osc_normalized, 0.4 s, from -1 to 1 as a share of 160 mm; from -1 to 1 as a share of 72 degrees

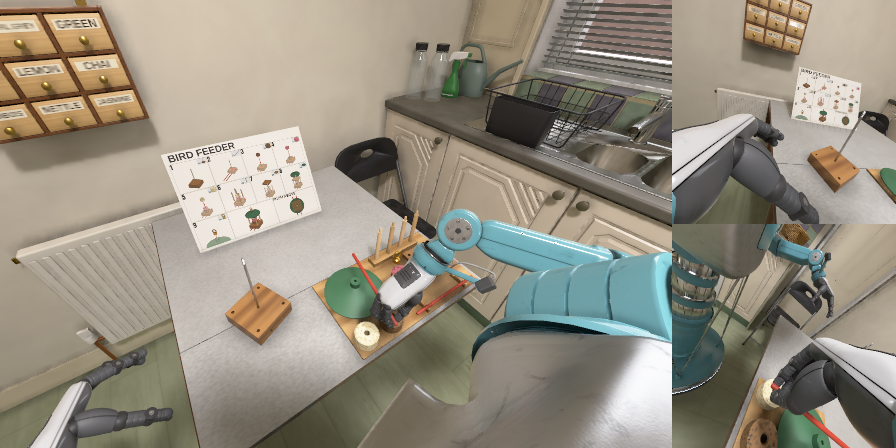R 257 -349 867, -1 0 -100, 41 91 0, 3, tips 15 38 124, 21 55 125, 4 56 125. L 453 32 895, 0 -82 -57, -100 0 0, 96, tips 15 12 123, 21 -106 124, 4 -106 125. Base. Head -45 41. Camera 130 -60 1368, 54 -54 -65, -70 -71 0

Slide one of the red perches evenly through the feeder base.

[-0.029, 0.308, -0.185, 0.002, 0.000, 0.217, 1.00, 0.000, 0.000, 0.000, 0.000, 0.000, 0.000, 0.000, 0.000, 0.000, 0.000, 0.000, 0.000, 0.000, 0.000, 0.000, -1.00, 0.000, 0.000, 0.000, 0.000, 0.000, 0.000, 0.000, 0.000, 0.000, 0.000, 0.000, 0.000, 0.000, 0.000]
